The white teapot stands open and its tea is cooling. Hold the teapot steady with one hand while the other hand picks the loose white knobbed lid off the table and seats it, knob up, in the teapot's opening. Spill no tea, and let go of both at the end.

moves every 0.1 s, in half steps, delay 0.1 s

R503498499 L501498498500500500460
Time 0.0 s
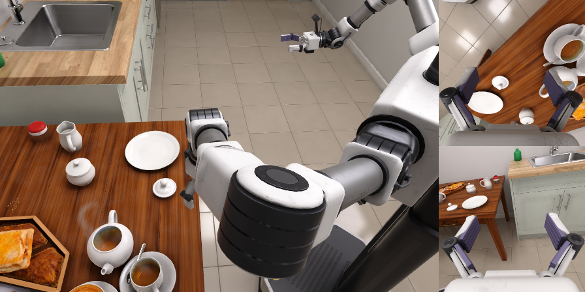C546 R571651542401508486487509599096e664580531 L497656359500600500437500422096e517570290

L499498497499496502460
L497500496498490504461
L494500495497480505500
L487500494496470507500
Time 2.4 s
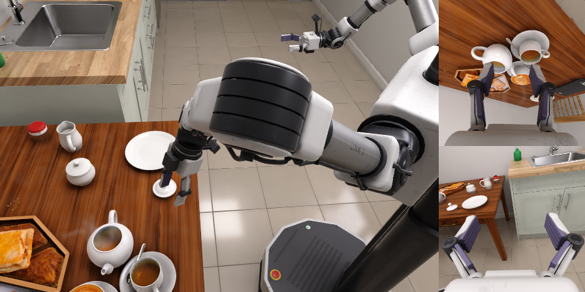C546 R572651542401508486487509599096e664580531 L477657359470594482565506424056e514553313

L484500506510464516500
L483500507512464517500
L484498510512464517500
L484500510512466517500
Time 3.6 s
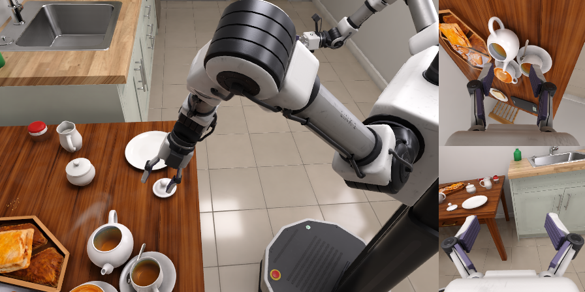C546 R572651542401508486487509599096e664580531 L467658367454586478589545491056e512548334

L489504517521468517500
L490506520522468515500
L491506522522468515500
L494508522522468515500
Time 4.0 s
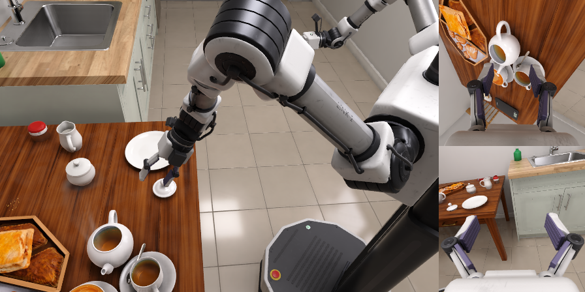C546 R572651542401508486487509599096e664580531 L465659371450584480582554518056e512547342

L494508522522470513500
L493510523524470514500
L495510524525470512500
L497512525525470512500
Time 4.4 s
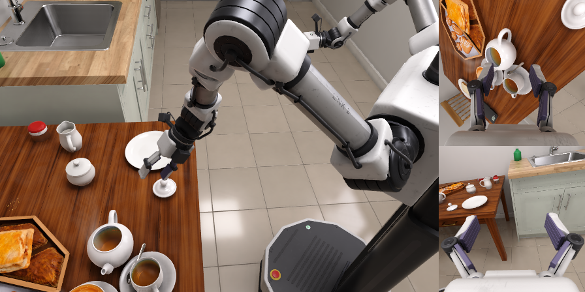C546 R572651542401508486487509599096e664580531 L463661376446582481570557543056e511547350

L498512526526470511500
L500514527526470511500
L500516527526470511500
L503516526526472511500
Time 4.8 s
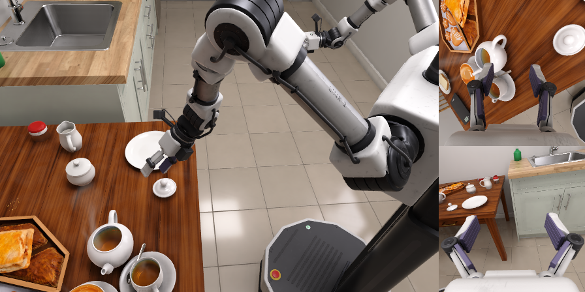C546 R572651542401508486487509599096e664580531 L463664381444581484555552566056e512549359

L502512519522478506500
L502506510
hold
L502500496502500501500
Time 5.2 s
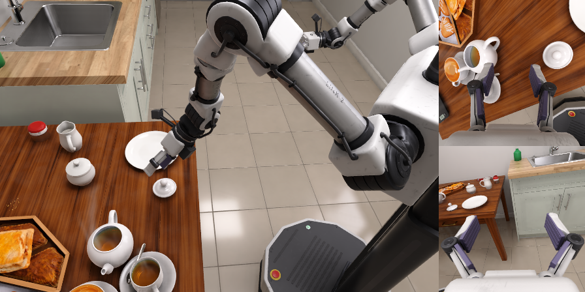C546 R572651542401508486487509599096e664580531 L463666385442580486544545578056e512550366

hold
hold
L502506510510490503500
L505514522522478506500
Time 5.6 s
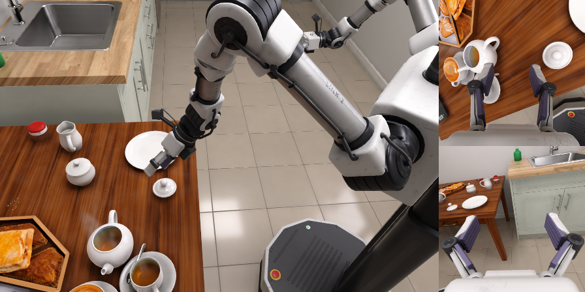C546 R572651542401508486487509599096e664580531 L463666385442580486543545578056e512550366

L507520530528470507500
L509522531529470505500
L510524529530472503500
L513524529530472503500
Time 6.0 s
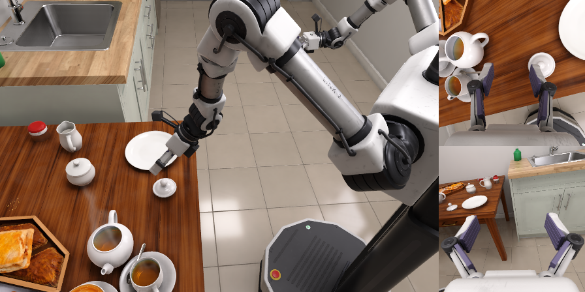C546 R572651542401508486487509599096e664580531 L464670392441580489525531592056e513552374

L513524529528470502500
L515526529529470501500
L516528530529470501500
L518532527527472500500
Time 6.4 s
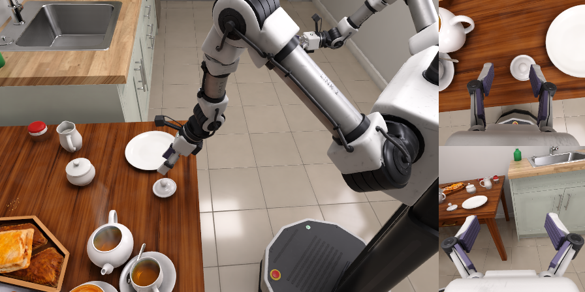C546 R572651542401508486487509599096e664580531 L467675398442581493505512599056e514556382

L514548518521480499500
L509564509512490499500
L504568502504496500500
L501554498
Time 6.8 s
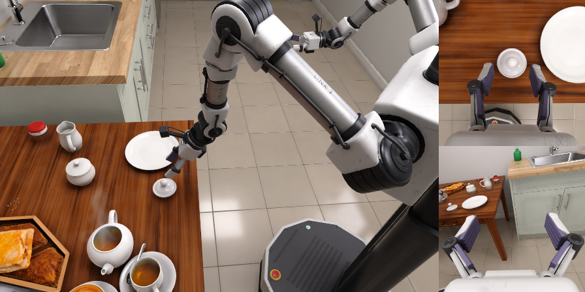C546 R572651542401508486487509599096e664580531 L469686402443582495492501600056e513563390

L501528498
hold
L502500496
hold
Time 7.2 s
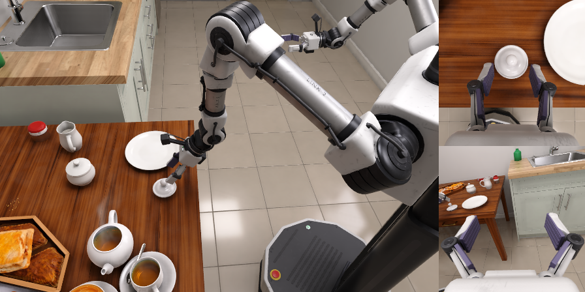C546 R572651542401508486487509599096e664580531 L469691402443582495492500600056e511570393

hold
hold
hold
L502498496
L501498494
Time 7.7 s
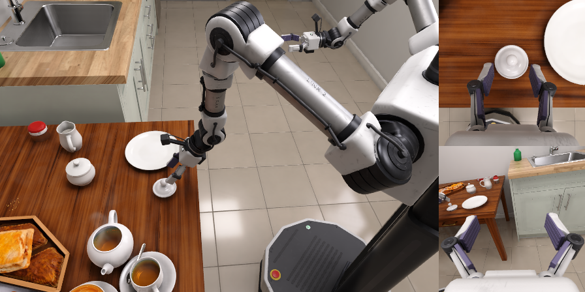C546 R572651542401508486487509599096e664580531 L469691402443582495492500600056e511570393

hold
hold
hold
L494514499502500501491
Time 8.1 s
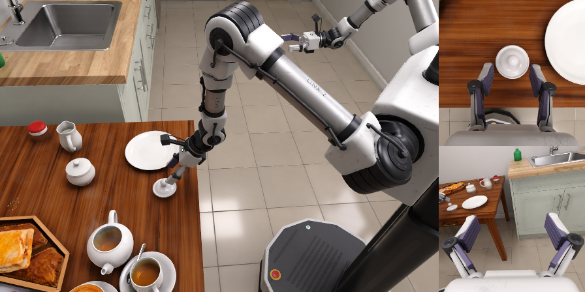C546 R572651542401508486487509599096e664580531 L469691401443582495492500600056e511570393

L486530497
L479544497
L475548497
L477542498
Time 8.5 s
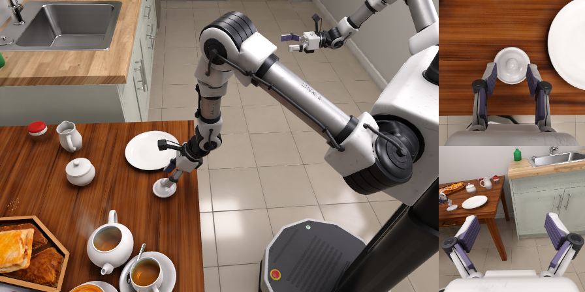C546 R572651542401508486487509599096e664580531 L466698401443582496492500600047e508575392

L481534497
L490520497
hold
hold
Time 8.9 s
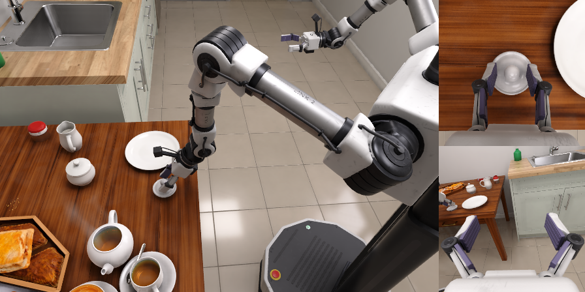C546 R572651542401508486487509599096e664580531 L463704401443582496492500600047e504582392

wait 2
L501498498501498498460
L502498496501498498460
L501498498500500500460
L501500498500500500469
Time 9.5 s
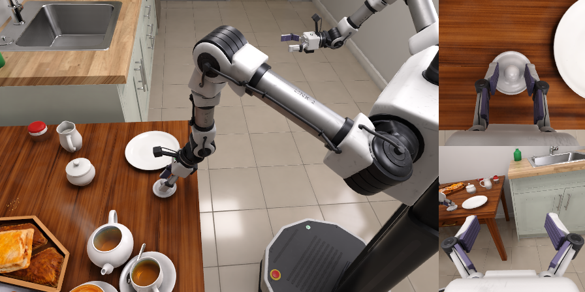C546 R572651542401508486487509599096e664580531 L463704401443582495491500600031e504582392

hold
hold
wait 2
L487500496
L470500492
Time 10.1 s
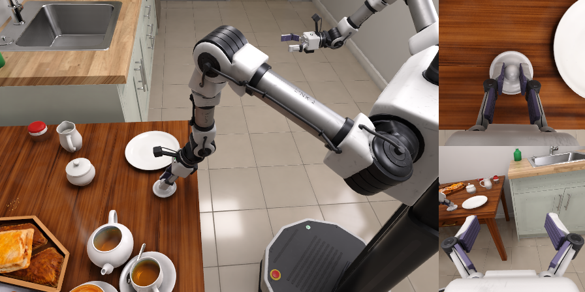C546 R572651542401508486487509599096e664580531 L463704401443582495491500600023e505582392

L450500489
L437498487
L428498487501502503500
L424498487
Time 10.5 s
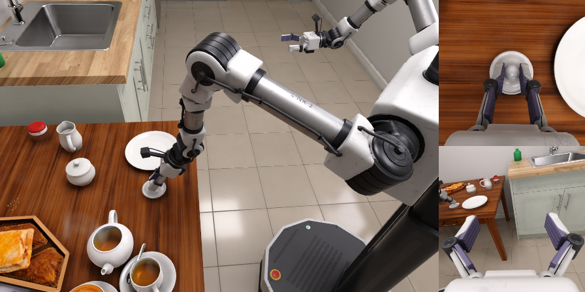C546 R572651542401508486487509599096e664580531 L452704400443582495491500600023e501583387

L422498486
L422498486
L427496486
L435496488
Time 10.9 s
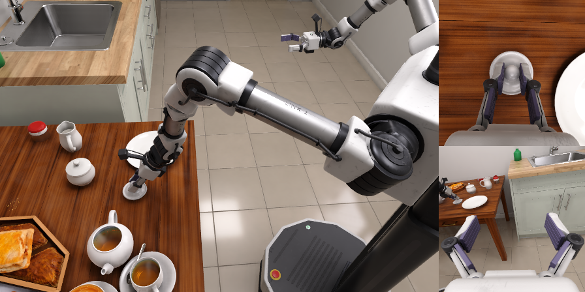C546 R572651542401508486487509599096e664580531 L437704398443582496492500600023e497588381

L448496492
L463498493
L482498496
L495498497500500500500
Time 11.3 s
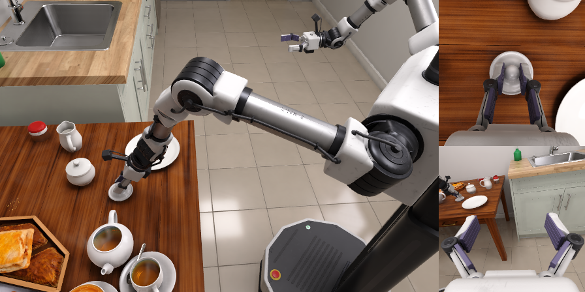C546 R571651542401508486487509599096e664580531 L427704396443582496492500600023e494592377

hold
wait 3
L504498497
L505498498
hold
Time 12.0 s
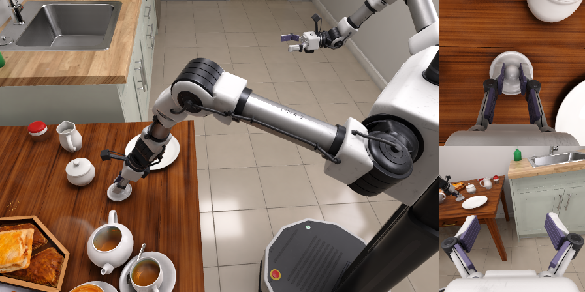C546 R572651542401508486487509599096e664580531 L426704396443582496492500600023e494592377

L504498497
hold
hold
L504498497500500500532
hold
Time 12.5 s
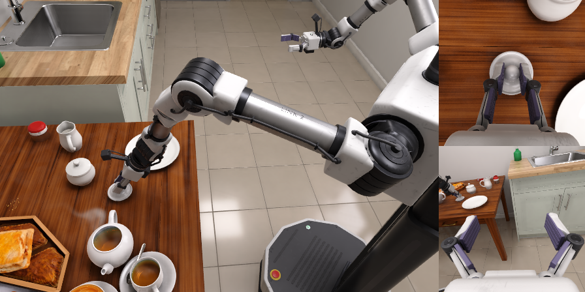C546 R572651542401508486487509599096e664580531 L427704396443582496492500600023e494592377

hold
hold
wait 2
L505490498
L514472498
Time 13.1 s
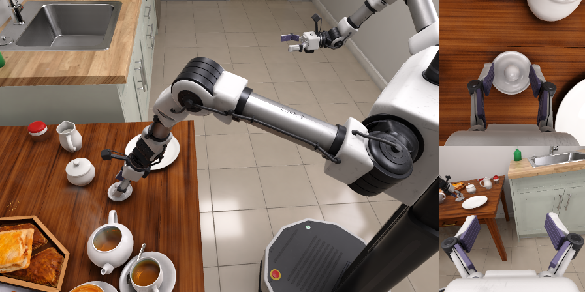C546 R572651542401508486487509599096e664580531 L427704396443582496492500600055e494592377

L521452494500498500500
L525438485500492500500
L521442479500482500500
L513460478501470498500
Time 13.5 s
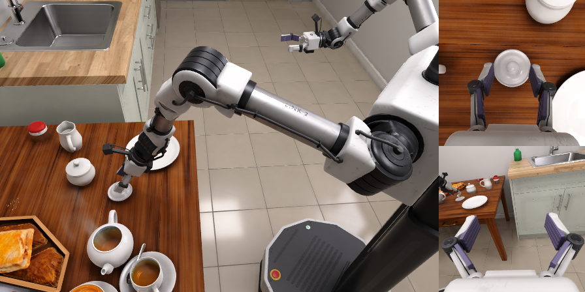C546 R572651542401508486487509599096e664580531 L430696396443582495490500600055e496584375

L505476476501462498500
L503482475501460498500
L502484472501460498500
L503484470501460498500
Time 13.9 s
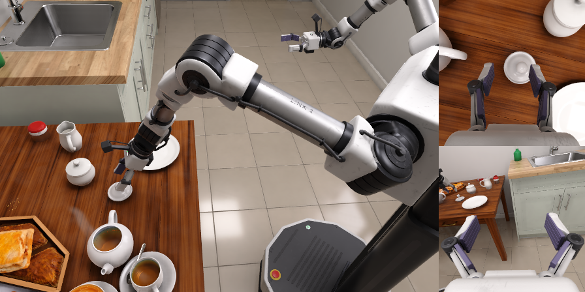C546 R572651542401508486487509599096e664580531 L431689391446582482468499595055e497579376

L502484470503460499500
L502482470503460499500
L502484470501460498500
L501484471501460498500
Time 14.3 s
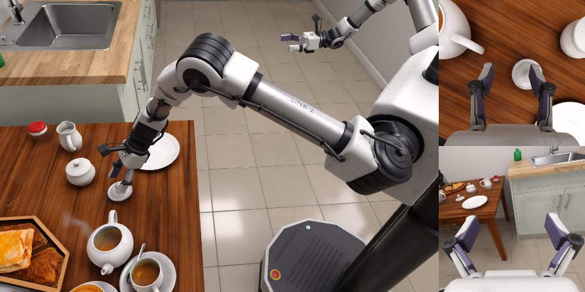C546 R572651542401508486487509599096e664580531 L431686386453583470443498582055e498578375

L501484471500460500500
L502484470500460500500
L503488470501460498500
L503490470501460498500
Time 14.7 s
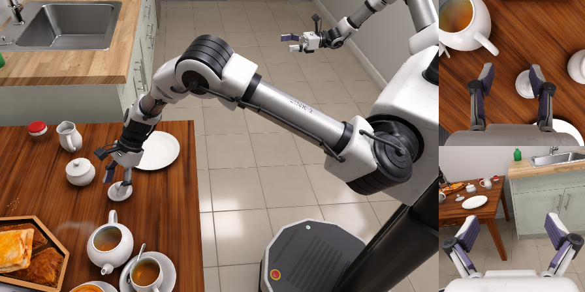C546 R572651542401508486487509599096e664580531 L431683381464584459423498564055e497579375

L501494471501460498500
L501496471501460498500
L502498474501460498500
L502500474501462498500
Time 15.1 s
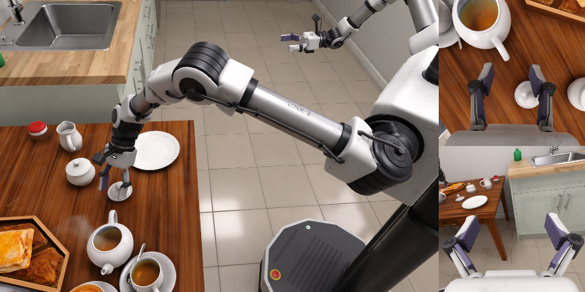C546 R572651542401508486487509599096e664580531 L431682375478585452408499540055e496583374

L502502474502462501500
L502506472500460500500
L502508472501460498500
L502512474501462498500
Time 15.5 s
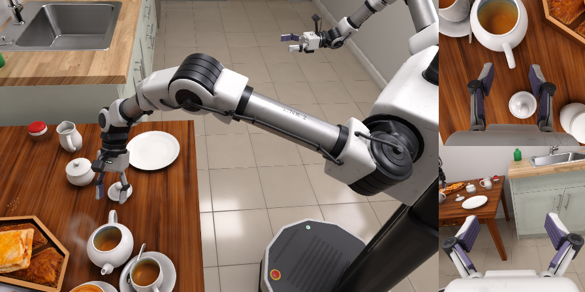C546 R572651542401508486487509599096e664580531 L431682370492585448401499513055e493588372

L502512479503466499500
L502510483500472500500
L503506488500482500500
L504502493
